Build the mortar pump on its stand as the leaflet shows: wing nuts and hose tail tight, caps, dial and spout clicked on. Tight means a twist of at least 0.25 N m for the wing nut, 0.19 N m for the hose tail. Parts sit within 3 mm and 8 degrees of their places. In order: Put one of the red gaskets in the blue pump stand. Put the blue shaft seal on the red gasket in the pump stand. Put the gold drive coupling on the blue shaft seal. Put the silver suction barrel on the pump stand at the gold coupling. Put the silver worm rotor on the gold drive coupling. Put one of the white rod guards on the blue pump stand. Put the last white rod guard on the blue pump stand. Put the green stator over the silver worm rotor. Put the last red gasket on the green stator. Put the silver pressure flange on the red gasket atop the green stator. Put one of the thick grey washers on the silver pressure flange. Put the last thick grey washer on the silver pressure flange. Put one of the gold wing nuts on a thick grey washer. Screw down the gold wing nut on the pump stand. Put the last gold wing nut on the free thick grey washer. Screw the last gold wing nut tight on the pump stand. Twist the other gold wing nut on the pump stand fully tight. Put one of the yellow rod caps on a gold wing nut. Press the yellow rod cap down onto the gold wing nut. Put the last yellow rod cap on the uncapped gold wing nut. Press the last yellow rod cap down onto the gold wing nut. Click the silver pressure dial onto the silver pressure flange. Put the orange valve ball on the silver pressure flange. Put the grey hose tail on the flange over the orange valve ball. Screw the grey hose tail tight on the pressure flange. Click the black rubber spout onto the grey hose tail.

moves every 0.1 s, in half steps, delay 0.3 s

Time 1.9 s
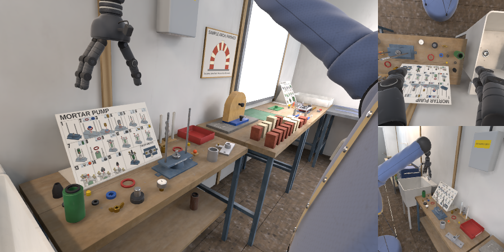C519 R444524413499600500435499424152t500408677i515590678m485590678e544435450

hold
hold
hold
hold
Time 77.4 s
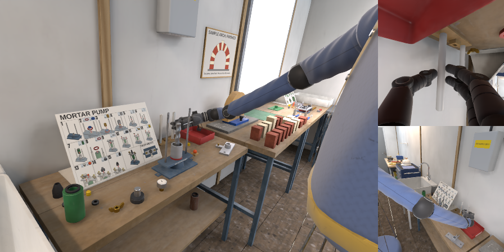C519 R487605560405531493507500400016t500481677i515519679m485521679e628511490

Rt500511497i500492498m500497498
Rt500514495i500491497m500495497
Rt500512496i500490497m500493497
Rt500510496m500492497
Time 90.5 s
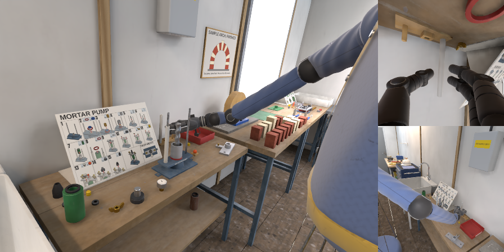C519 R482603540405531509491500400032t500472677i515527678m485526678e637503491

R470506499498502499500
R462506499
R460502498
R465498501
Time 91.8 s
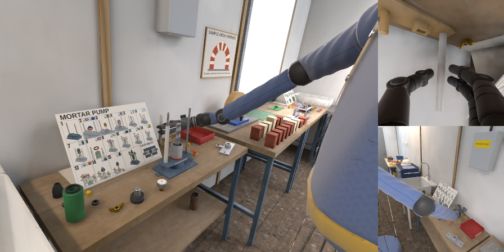C519 R470605540405531510490500401032t500472677i515527678m485526678e628507491

Rt500506500i500495500m500494500
Rt500506500i500495500m500494500
Rt500506500i500495500m500494500
Rt500501500i500495500m500499500
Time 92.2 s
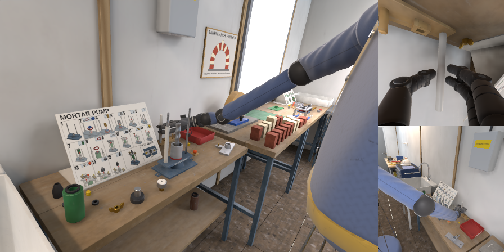C519 R470605540405531510490500401023t500477677i515523678m485522678e627507491

Rt500505498i500498499m500496498
Rt500508496i500495498m500494497
Rt500512495i500493497m500492497
Rm500492497
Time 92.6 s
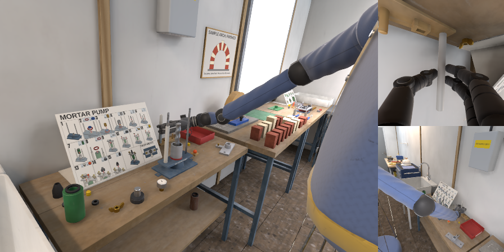C519 R470605540405531510490500401014t500481678i515518679m485517679e627507491

Rt500510496
hold
hold
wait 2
R499494497
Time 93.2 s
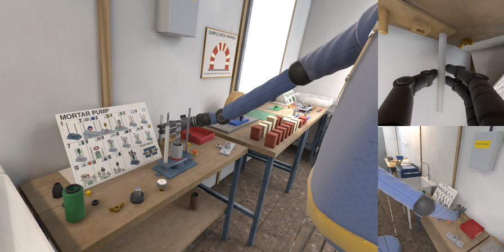C519 R470605540405531510490500401012t500483677i515518678m485516678e628507491

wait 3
R501478498
R501458498e506480506
R501446498e509470508
R500446496
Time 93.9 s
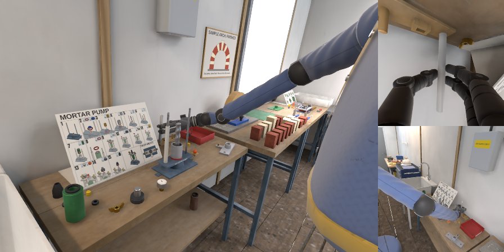C519 R470604540405531510490500401012t500483677i515518678m485516678e628507491

R499442497
R500440496
R510426487
R520412472500498500500i500491497
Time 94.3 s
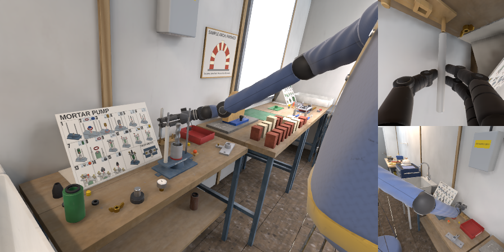C519 R470594540405531510489500401012t500483677i515518678m485516678e631500493

R536404454t500505498i500490496m500497499e564444502
R549408434
R556410426499498502500
R557412424
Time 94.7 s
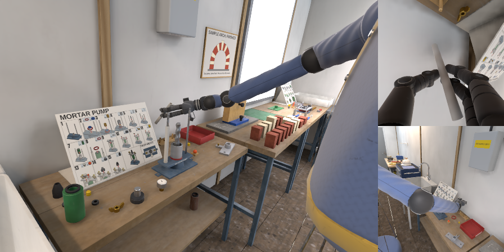C519 R473578537405531510489500401004t500487675i515518678m485509676e640492494

R554412425499496502500
R554414425
R554414425e578464473
R554414425e577462470
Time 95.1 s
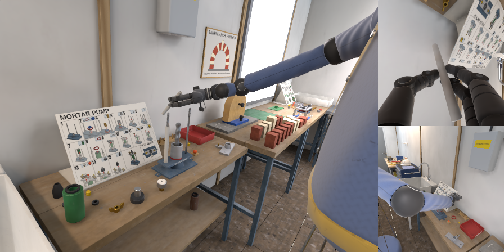C519 R484561523405531510489500401004t500487675i515518678m485508675e659481491

R555414423499496502500
R554414425
R551430430
R547452437
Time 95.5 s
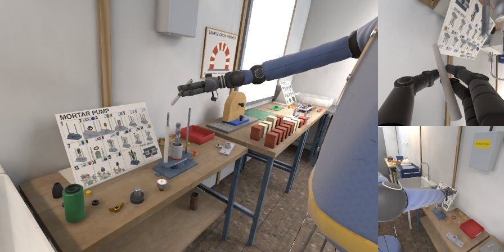C519 R496543507405530509490499401004t500487675i515518678m485508675e677472485

R527488460499498502500
R508522486
R498530499
R498518499
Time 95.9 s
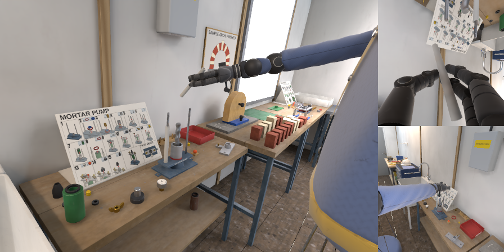C519 R508528491405530508491499400004t500487675i515518678m485508675e692468477

R500504496
R503498495
Rt500504499i500489496
hold
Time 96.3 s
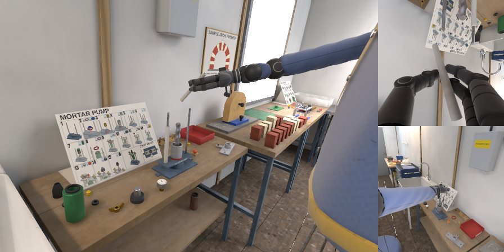C519 R508533491405529507492498400004t500487675i515518678m485508675e692469477

hold
hold
R499498497
hold
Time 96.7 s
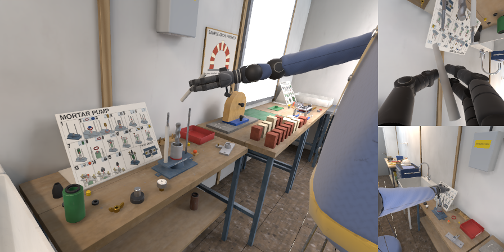C519 R508533490405529507492498400004t500486676i515517678m485508675e692469477

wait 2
R498482496498496492500
R496468495494494483500
R495466497488492472500
R495474497483490465500
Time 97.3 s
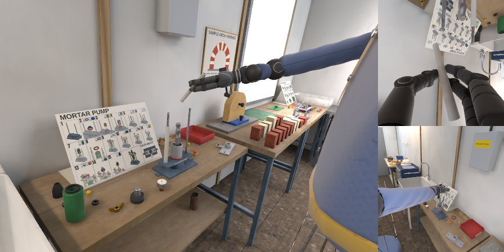C519 R508533491405529507492498400004t500486676i515517678m485508675e692469477

R496478500482490462500
R495480501482488460500
R493480501482488460500
R492482498483488461500e423468539
